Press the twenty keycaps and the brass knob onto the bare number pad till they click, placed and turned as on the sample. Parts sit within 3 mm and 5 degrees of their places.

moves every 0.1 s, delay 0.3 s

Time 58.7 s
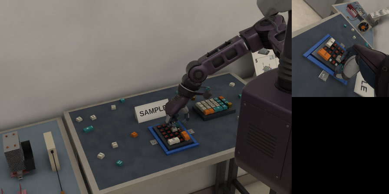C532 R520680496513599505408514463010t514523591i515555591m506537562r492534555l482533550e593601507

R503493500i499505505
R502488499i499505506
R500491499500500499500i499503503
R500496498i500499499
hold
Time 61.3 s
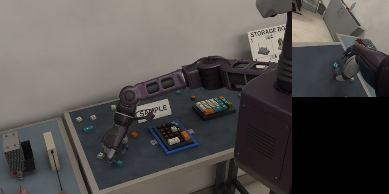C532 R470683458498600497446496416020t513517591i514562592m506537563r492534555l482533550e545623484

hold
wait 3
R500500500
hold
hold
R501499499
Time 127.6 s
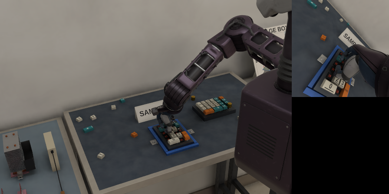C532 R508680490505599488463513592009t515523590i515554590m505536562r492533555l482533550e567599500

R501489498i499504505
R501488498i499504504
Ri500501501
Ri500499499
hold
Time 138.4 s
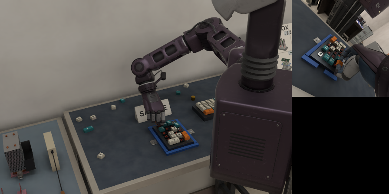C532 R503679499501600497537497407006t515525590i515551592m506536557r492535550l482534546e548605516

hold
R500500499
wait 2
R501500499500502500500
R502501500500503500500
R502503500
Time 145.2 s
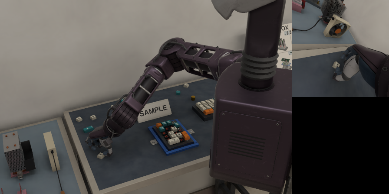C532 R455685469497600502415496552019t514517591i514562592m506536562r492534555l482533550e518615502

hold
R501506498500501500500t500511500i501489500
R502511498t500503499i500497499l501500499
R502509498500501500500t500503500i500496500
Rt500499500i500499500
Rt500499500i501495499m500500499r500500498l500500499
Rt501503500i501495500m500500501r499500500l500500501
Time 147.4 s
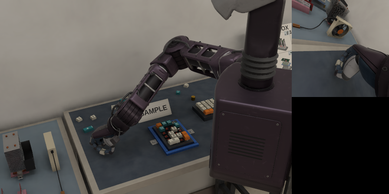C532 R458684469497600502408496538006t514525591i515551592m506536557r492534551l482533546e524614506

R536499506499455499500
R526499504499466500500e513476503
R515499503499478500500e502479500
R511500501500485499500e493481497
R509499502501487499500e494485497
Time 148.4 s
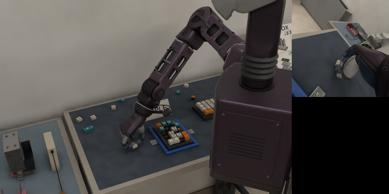C532 R482683474497600499421497439006t514525591i515551592m506536557r492534551l482533546e543595514

R531495505499461500500e529528503
R535489506499455501500
R536485506500453500500
R535485506500453500500
R532489506500456499500
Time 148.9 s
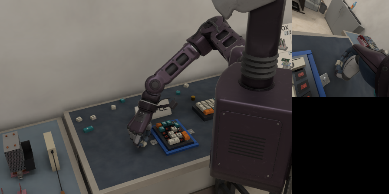C532 R491683476499600497450497413006t514525591i515551592m506536557r492534551l482533546e554605517

R527495505500464499500e495496500
R520500504501473499500e493493500
R512505502501483499500
R506507500501492499500
hold
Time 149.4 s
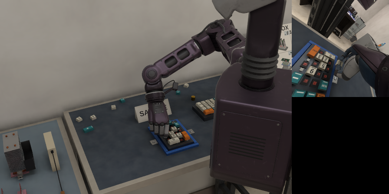C532 R508677479500600496522496403006t514525591i515550592m506536557r492534551l482533546e557606517

hold
hold
R500500499
hold
hold
hold
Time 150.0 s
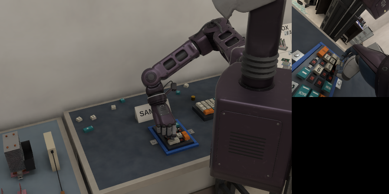C532 R511679480502600497537496407006t514525591i515551592m506536557r492534551l482533546e554605517

R500501500
R500502500
R501502500
R501502500
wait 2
R499500499
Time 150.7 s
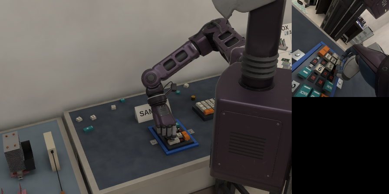C532 R511680480502600497537496407006t514525591i515551592m506536557r492534551l482533546e554606517

hold
hold
hold
Ri500497499m500501499r500500499
R500500499t500501500i500499500m500500499r500500499
Rt500499500i500501500m500499500r500500501
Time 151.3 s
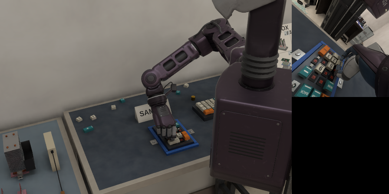C532 R511680481502600497537496407006t514525591i515551592m506536557r492534551l482533546e554606517

Rt500496501i500503500m500499501r500500501
R500494499t500497500
R500489500501499501500t500499500i500504500l500500501
R497490504507499503500t500501499m500501503r500500502
R494496508512500505500m500501504l500500501
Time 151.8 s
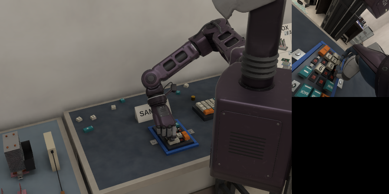C532 R511681481502600497537496407009t514522591i515553592m506536557r492534551l482533546e554606517

R493499509512500505500t500501500l500500501
R495499506508500504500t500501500r500500502l500500501
R497499503505500502500m500500501l500500501
Rr500500502l501500503
hold
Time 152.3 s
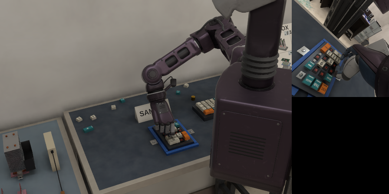C532 R509678484496599510537511408011t514523591i515556592m506537561r492534553l482533547e556604517

hold
R500505498
R500511498
R500515499499500499500
R500514499
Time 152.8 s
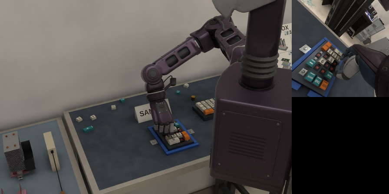C532 R508677485494599513537514408010t514523591i515556592m506537562r492534555l482533550e556603517

R500512501500500500500i499501502
R500508502
R499499503i498504505
R499490503i498505506e503494501
R499490501
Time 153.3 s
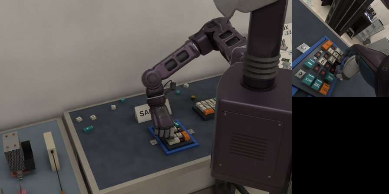C532 R508681484495599512537513408009t514523591i515552588m506537562r492534555l482533550e554605517

R500493498
Ri500499499
Ri500498498
hold
R501495501500501500500t500496500i500503499
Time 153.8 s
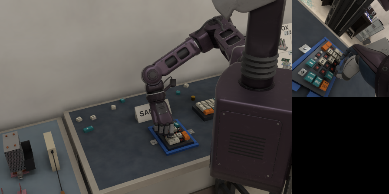C532 R508678485495599512537513408011t514523591i514557594m506537562r492534555l482533550e555603517

R502487504500504501500
R505483516499512503500t500497500
R510486533497524505500
R515491549497536507500
R519496560497545510500
R520498565499549511500
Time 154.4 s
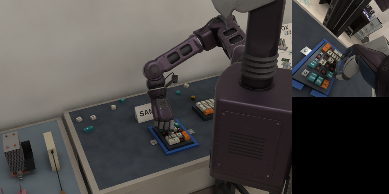C532 R509674487494599512531514406015t514520590i514559592m506537562r492534555l482533550e560602517

R521500566501550511500
R520500565503550511500
R519500565505550511500e536508482
R519500565507550510500e528509485
R518500565508550509500
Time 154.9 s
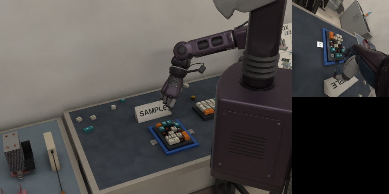C532 R518672517488598515456508411016t514520590i514559592m506537562r492534555l482533550e589606512

R517500563510549507500
R515500559510546505500
R513501554510542503500e493495504
R510507550510539502500e484501508
R508512546510536501500
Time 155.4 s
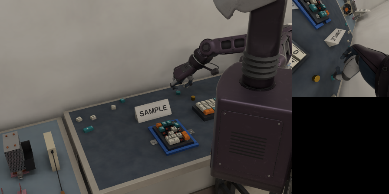C532 R528672551494594535403502477016t514520590i514559592m506537562r492534555l482533550e602608506

R506519536508527500500
R503525523506517500500
R500524512504509499500
R498517504
R498508499
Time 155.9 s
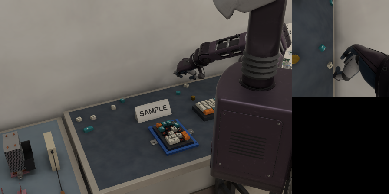C532 R535677576517588544409498540016t514520590i514559592m506537562r492534555l482533550e594607510

R499503498500500500500
hold
hold
hold
hold
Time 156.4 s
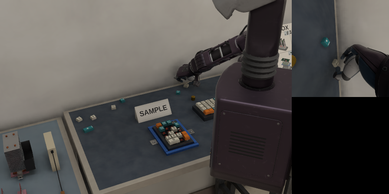C532 R535685579521587545412497548016t514520590i514559592m506537562r492534555l482533550e587607513

R499505499
R498511498
R498510498500501500500
hold
hold
hold
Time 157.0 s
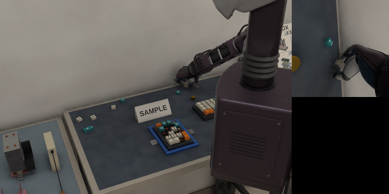C532 R535687579521587545412497548016t514520590i514559592m506537562r492534555l482533550e585607513

Rt500511500i501489500
Rt500503499i500498499l500500499
Rt500503499i500498499m500500498r500500498l500500498
Rt500501499i500499499m500500497
Rr500500498l500500498
R501498499m500500497r499500498l500500498
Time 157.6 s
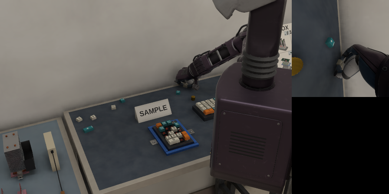C532 R535688579522587545413497548007t514525591i515553592m506537562r492534555l482533550e584608514

R501495499t501500501i500501501m500500503r500500502l500499502
R500492499t501501500i500499500m500500503r500500502l500500502
R498490496500497500500m500500501r500501500l500500501
R496490489500492500500i500497499m500500498r500500498l500501498
R494491477500483500500m500500497e520498493
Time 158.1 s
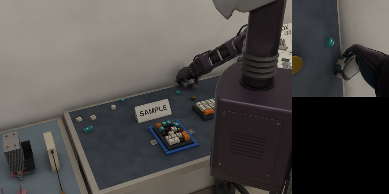C532 R535687579522587545413497548007t514526590i515553591m506537559r492534553l482533548e585608513

R491493463500472500500t500502499r500500498l500500498
R491494462500471500500
R493496473500479500500m500500499
R495497484500488500500
R495498488500491500500
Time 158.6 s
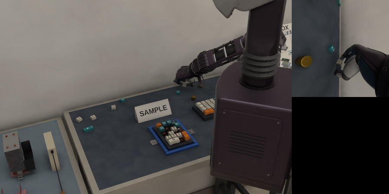C532 R533683571512587549404497528006t515526590i515552591m506537558r492534552l482534547e593607510

R496498488500492500500r500500499
R497498488500492500500
R497498488500492500500
R498497490500493500500
R497496490500493500500
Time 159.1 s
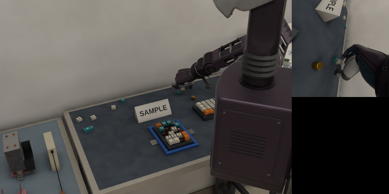C532 R530681562499586551400497503006t515526590i515552591m506537557r492535551l482533546e597604509

R496497488499491500500
R495498487499490500500
R495498483499487500500
R491490468498475500500
R487485451499463499500e483471499
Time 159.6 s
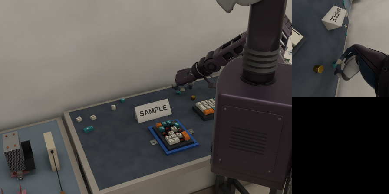C532 R529679557493586551400497491006t515526590i515552591m506537557r492534551l482533546e595597510

R485488442499456499500i500498499m500500499l500501499e477474500
R481495438500451499500e474485502
R481500438499450500500e473496504
R482503442499452500500e476504506
R483503443499452500500e473506508
